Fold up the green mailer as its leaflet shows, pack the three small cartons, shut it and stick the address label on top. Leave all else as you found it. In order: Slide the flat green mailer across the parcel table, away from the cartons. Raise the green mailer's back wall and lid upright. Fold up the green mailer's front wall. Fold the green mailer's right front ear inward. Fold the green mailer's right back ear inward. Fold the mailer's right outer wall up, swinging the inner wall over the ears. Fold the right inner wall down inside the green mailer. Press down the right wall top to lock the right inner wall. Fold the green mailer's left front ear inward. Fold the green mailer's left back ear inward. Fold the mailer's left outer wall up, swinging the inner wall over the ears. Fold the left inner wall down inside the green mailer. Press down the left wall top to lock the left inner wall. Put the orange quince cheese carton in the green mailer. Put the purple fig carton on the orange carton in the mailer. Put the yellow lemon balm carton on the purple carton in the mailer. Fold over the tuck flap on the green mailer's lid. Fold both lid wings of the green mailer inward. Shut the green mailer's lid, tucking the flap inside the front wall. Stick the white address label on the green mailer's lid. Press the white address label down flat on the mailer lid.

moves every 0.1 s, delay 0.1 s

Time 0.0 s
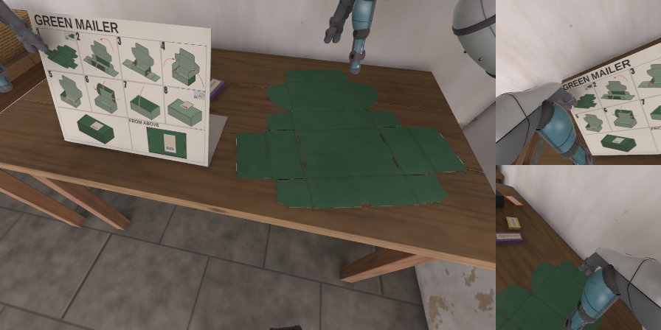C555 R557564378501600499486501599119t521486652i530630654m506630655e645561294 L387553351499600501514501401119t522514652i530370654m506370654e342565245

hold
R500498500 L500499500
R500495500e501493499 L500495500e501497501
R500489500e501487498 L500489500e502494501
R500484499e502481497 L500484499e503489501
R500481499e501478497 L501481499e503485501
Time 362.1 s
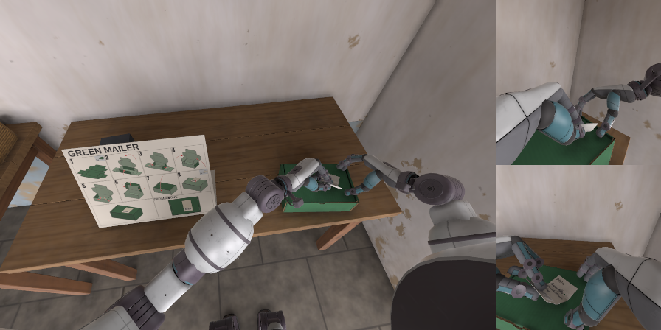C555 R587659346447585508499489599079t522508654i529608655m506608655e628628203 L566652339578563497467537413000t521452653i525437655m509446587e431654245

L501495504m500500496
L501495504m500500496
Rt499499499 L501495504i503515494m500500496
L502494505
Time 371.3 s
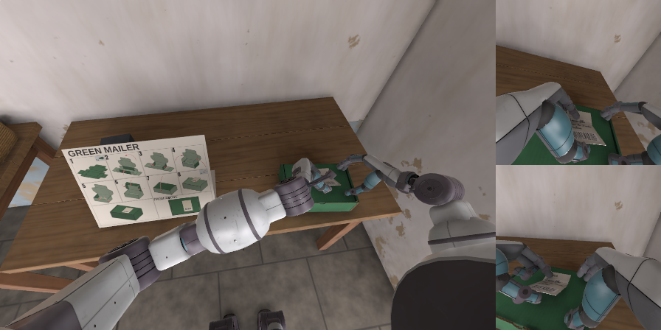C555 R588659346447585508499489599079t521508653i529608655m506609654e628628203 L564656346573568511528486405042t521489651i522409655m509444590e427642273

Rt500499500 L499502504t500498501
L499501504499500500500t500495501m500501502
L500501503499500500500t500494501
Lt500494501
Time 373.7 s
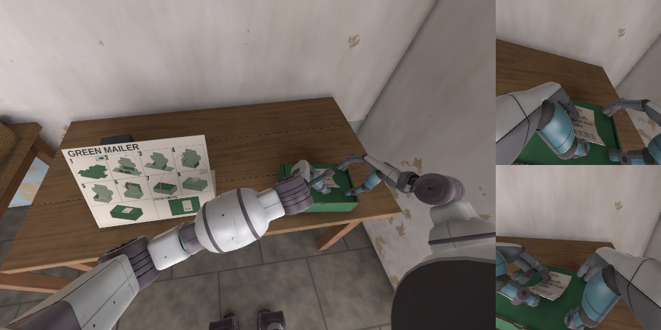C555 R588659346447585508499489599080t521508653i529608655m506608654e628628203 L563658344573568505528476407033t521480653i522408655m509446593e428642274

L500503501495500500500
hold
Rm498501500 Lt500496500i500503500
Rt500500501 Lt500492499i500507499m500500497
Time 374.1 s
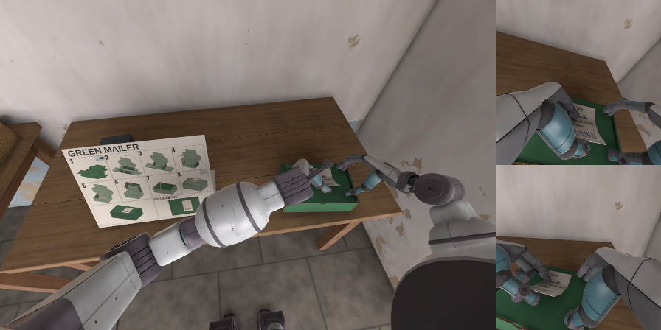C555 R588659346447585508499489599080t521508653i529608655m506608654e628628203 L563658344573568501528471408033t522481653i522409655m509446593e428642275

L500503500500500501500t500491499i501508499m500501496
Rm498501501 L500501500506500501500t500497499i500502499m500500497
L500498501511500500500t499506500i499491500m500500501e495501495
Rt500500499 L500498502511500500500t499512501i498484501m500500503
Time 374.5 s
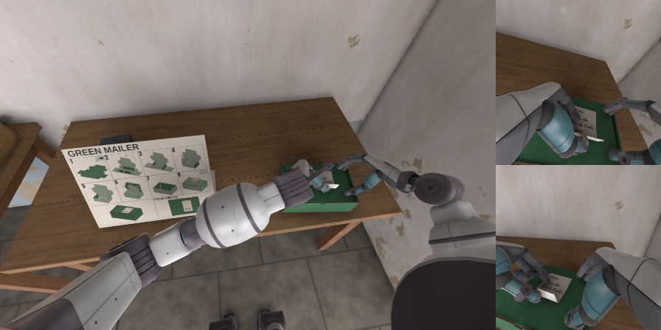C555 R587659345447584508498490599080t522508654i529608655m506608654e629628203 L563658344572569505529476407023t522474652i523415654m509446590e427642273

L500498503508500500500t500511501i499486501m499499503
Rm499501501 L500499503504500500500t500510500
L500500503503500500500t501507500
L501500503t502506500
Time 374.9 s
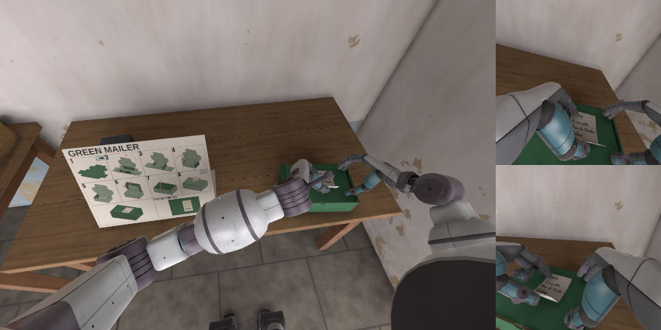C555 R588659346447585509499489599080t522508653i529608655m505608654e628628203 L562657345572568511528486405042t520485653i522399655m508446593e426642273

L501501502
hold
L501501501t502501501
hold
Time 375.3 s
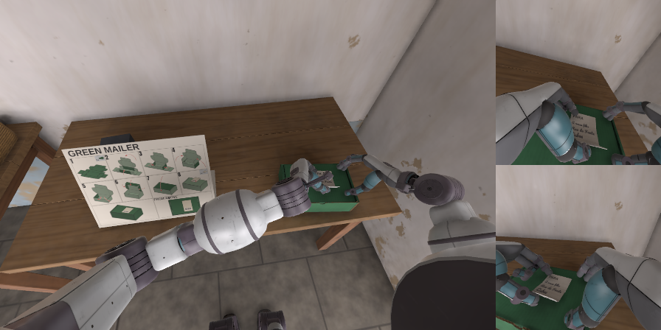C555 R588659346447584509499489599080t522508653i529608655m506608654e628628203 L562657346572568512528487405046t521488653i522399655m508445593e426642273

Lt502499500
Rt499500500
Lt502499500
L502502501497500500500
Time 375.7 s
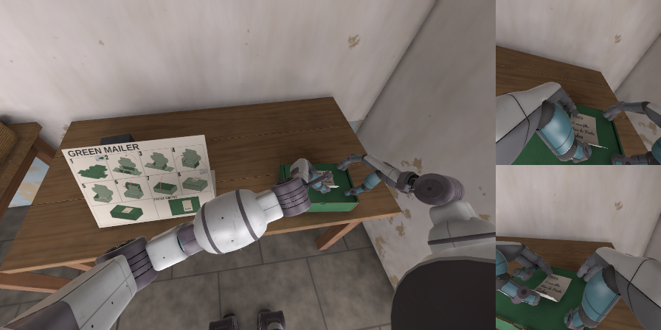C555 R587659346447584509499489599080t522508653i529608655m506608654e628628203 L562657346572568512528487405044t522487653i522399655m508445593e426642273

Rm499501501 L502503501493500500500
L503504501491500500500t501500500
Rt499500501 L503504501491500500500e505497508
L502504500493500500500e503497506
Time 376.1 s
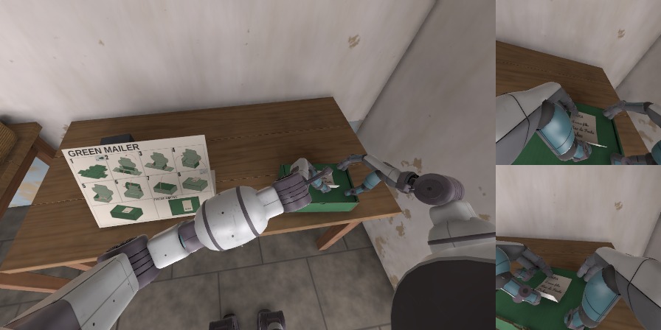C555 R588659346447585509499489599080t522508653i529608655m506608654e628628203 L563658346573568506528479406043t522486654i522399655m508445593e428642275

Le501499503
Rt499499500 Lt500499499i498500499
hold
L501505500500500501500t499499500
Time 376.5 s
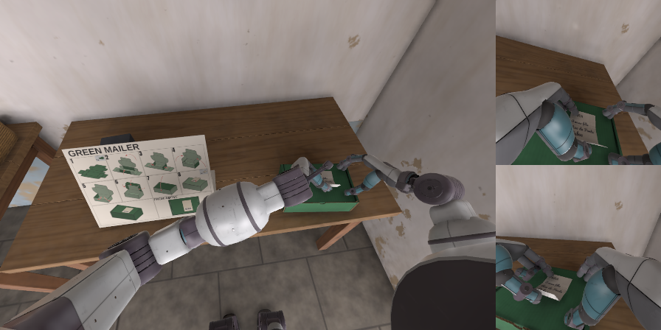C555 R588659346447585508499489599079t522508654i529608655m506609655e629628203 L563657346573568504528476407043t523486653i523399655m508445593e428641276

L500503498507500501500
Rt499498499 L500500494513500500500i497500500
Rm499501501 L500498488512500500500t499500500e494507485
L501498482508500500500i500500501e496506486
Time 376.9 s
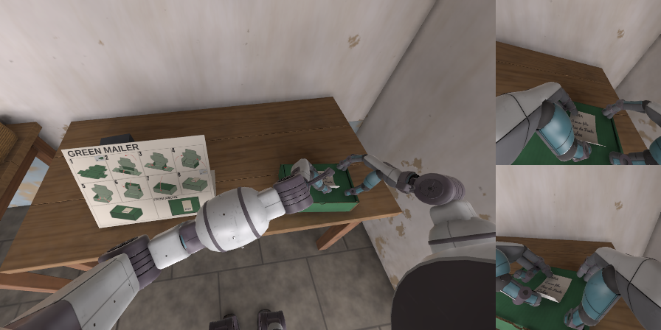C555 R588659345447584508499489599080t522508654i529608655m506608655e628628203 L563657344572568512528487405043t522485653i521399654m508445593e426643271

L503500476e498506485
L503501474e500507484
Rt499500500 L502501483e500505490
L501502493i501500500e500502496
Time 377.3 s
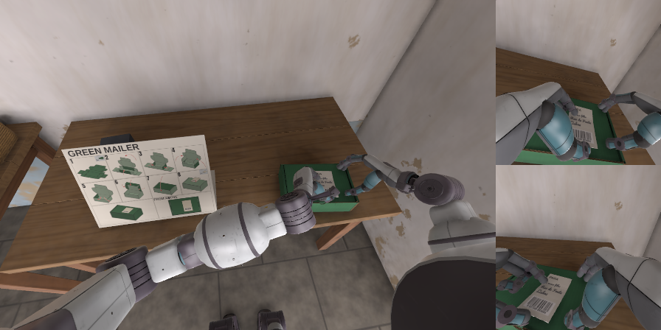C555 R587659346447584509499489599081t521507653i529608655m506608655e628628203 L564657335572567516528492404043t521485653i521399655m508445593e426646266

hold
Rm499501500
Rt499501500
hold
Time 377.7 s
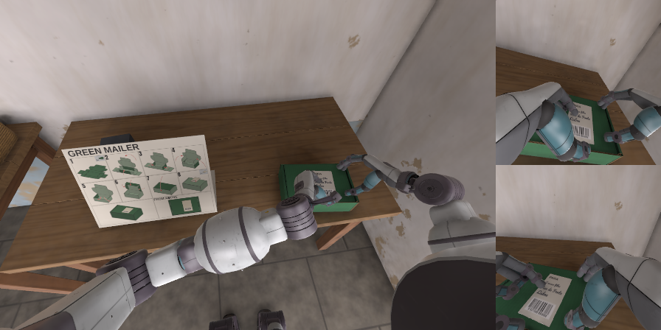C555 R587659346447584508499489599081t521507653i529608655m506608654e628628203 L564657334572567515528491404043t521485653i522399655m508445593e426646266

L500501501
L500502501
hold
Rt499501500
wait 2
Rm498501501 L501506499498500500500
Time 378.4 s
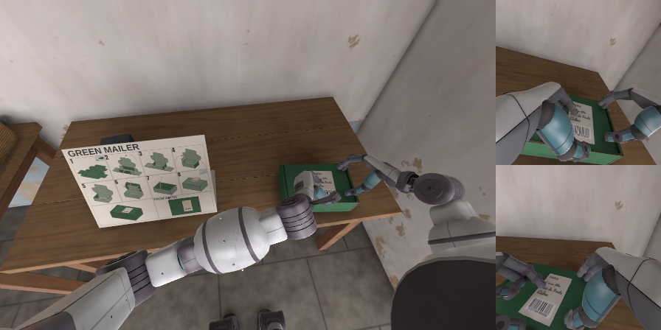C555 R587659346447584508499490599081t521507653i529608655m506608654e628628203 L564657334572567515528492404043t521485653i522399655m508445593e426646266

Rt499502500 L502510497496500500500
L502509498496500500500
hold
hold
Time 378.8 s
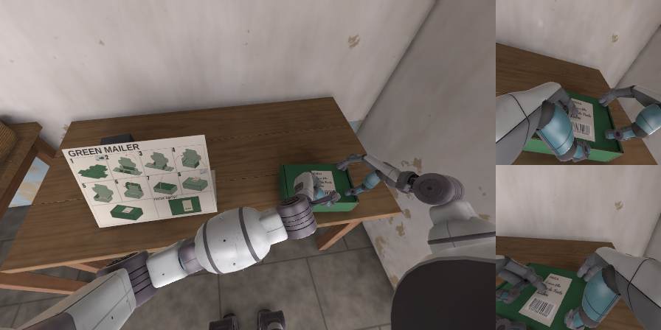C555 R588659346447585508499489599080t521508653i529608655m505609654e628628203 L564659334573568514528489405043t521485653i523398655m508445593e427646265

Rm499501501 L502504499i498501499
L501497496
L500492490499502500500e496498503
L498492479499504500500e491499498
L497499472499504500500e488501491
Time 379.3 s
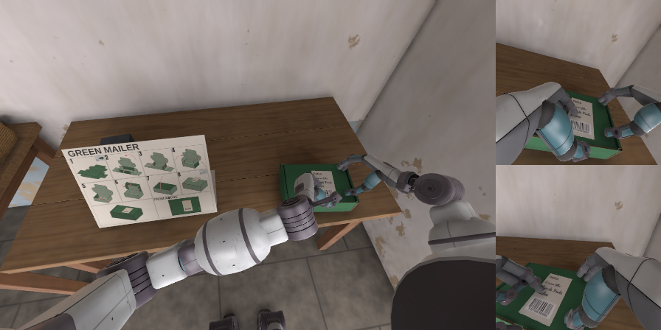C555 R587659345447584508499489599080t521508653i529608655m506609654e628628203 L564657331573568512527488404042t521485653i521399654m508445593e425646265

L498508478499503500500i500500501
L500511491
Rm499501501 L500509500
Rt500500501
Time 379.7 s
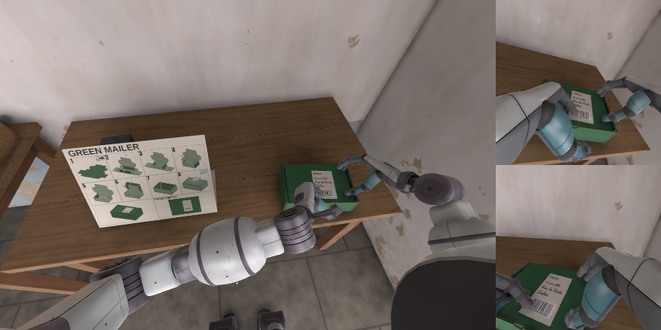C555 R587659346447584508499489599079t521508653i529608655m506609655e628628203 L563659324573568510524488404042t521485653i521399655m508445593e423647262

Li500499500
Rm499501501 L502503500
L505497501499501500500
Rt500499500 L511491501499503500500i499498499
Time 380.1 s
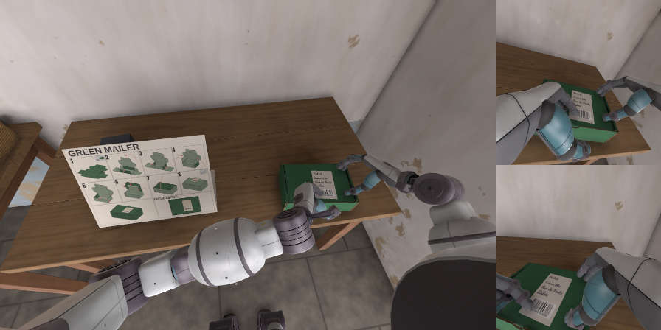C555 R588659346447585508499490599079t521509654i529608655m506608655e629628203 L563659323573568510524488404042t521485653i522400655m508445593e423647262

L523491501499505500500e515497516
Rt500498499 L531498501500506500500e522497517
L524507500500504500500i500500501e516499509
L510512500i500501501
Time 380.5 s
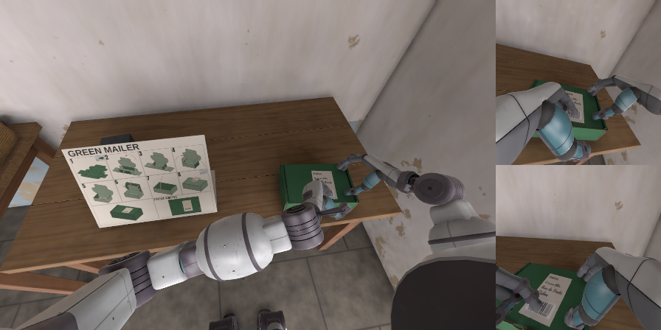C555 R588659346447585508499489599079t521508654i529608655m506608655e628628203 L573657323573568505517488402043t521485653i521398654m508445593e430646267

L500510500
hold
Rm499501500
Rm499501500 L500502501
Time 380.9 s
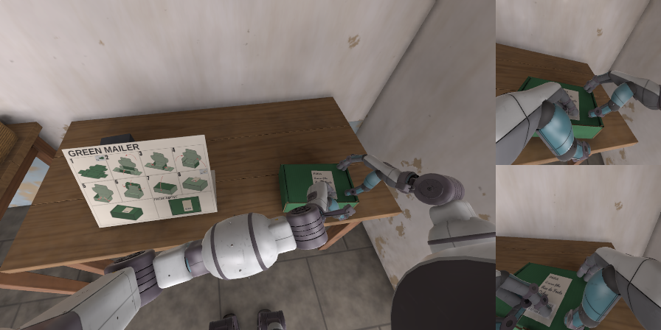C555 R588659346447585509499489599080t521507653i529608655m506608655e628628203 L574660323574567505517489402042t521485653i522399655m508445593e430646266

L500496504499501500500i498500499
Rt500501500 L499491510499503500500
L498492523499505500500e494487524
L498499532499505500500i500499500e492484528
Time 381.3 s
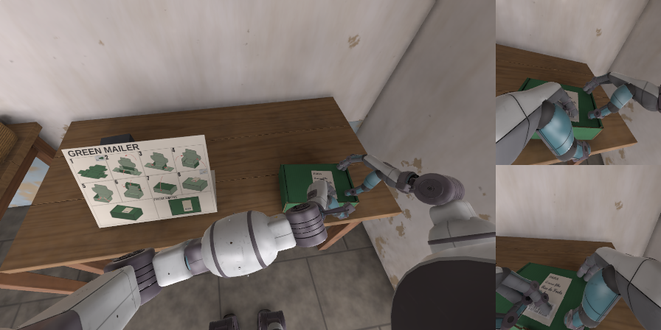C555 R587659346447584508499489599080t522507653i529608655m506609654e628628203 L574657325574568503514488402042t521485653i521399654m508445593e429644271

L498507525499504500500
Rt499501500 L499512511
L500510501
Rm498502501
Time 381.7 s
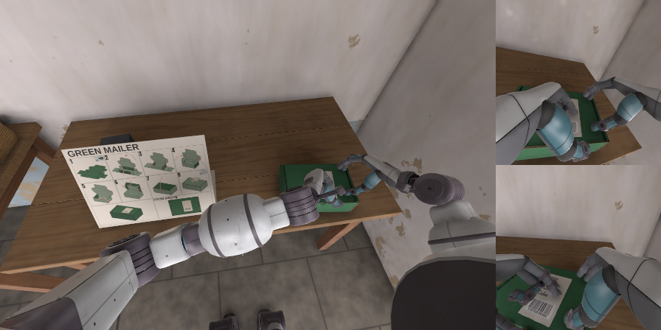C555 R588659346447585508499489599080t522508653i529608655m506608654e628628203 L573659333574568499510488401042t521485653i522400654m508445593e427641275

hold
Rt499499500m499500501 L501504500
L501497504
L501492510499502500500i499500501
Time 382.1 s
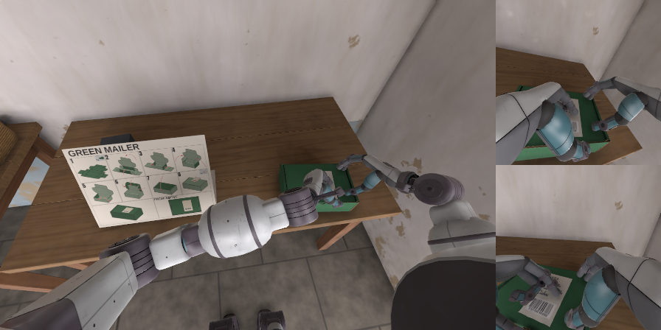C555 R588659346447585508499489599079t522508653i529608655m506609654e628628203 L573659334574568499510488401042t521485653i522399654m508445593e427641275

L501492524499504500500
Rm499500502 L500499533499504500500e497483526
Rt499499501 L499507527499503500500
L499512511i500500499
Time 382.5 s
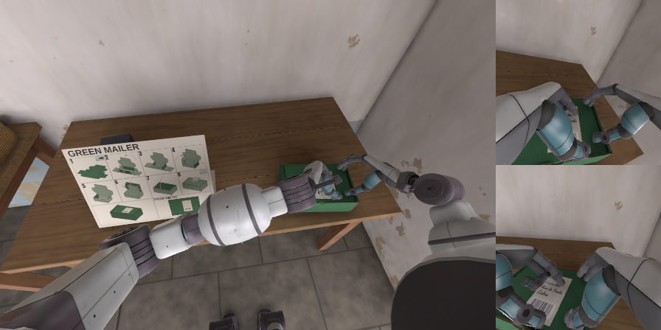C555 R587659346447584509499489599079t521508653i529608655m506608655e628628203 L573657343574568495505487401043t521485653i521399655m508445593e426636283

L500510501
Rt499499500
Rm499502500
L500504500
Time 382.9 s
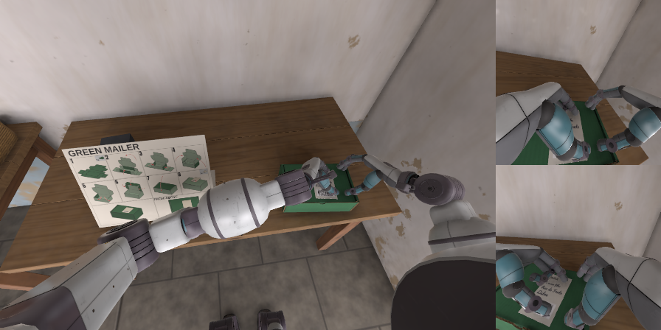C555 R588659346447585509499489599079t521508654i529608655m506609655e628628203 L573659344574567495504488401042t521485653i523399654m508445593e426636283

Rt499499499 L497498499
L491493499
Rt499499499m498501500 L478493500i498499500
L469498501e471493496
